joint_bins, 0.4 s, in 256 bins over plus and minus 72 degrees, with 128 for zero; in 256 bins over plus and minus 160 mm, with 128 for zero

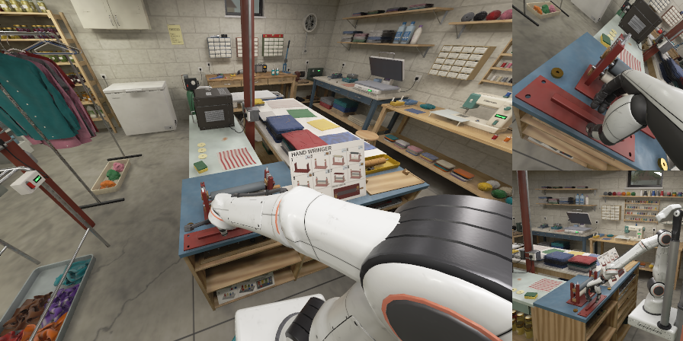R joints -32 -9 139 -51 24 57, 461 213 44, 0 0 -100, 99 13 0, 35, tips 21 38 176, 33 94 178, 9 94 178, -14 57 94, -30 55 84. Torso joints 457. Base. Camera 26 143 676, 78 -13 -62, -16 -99 0

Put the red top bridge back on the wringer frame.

128 131 129 120 125 138 65 128 128 128 128 128 128 128 128 128 128 128 128 128 128 128 128 128 128 128
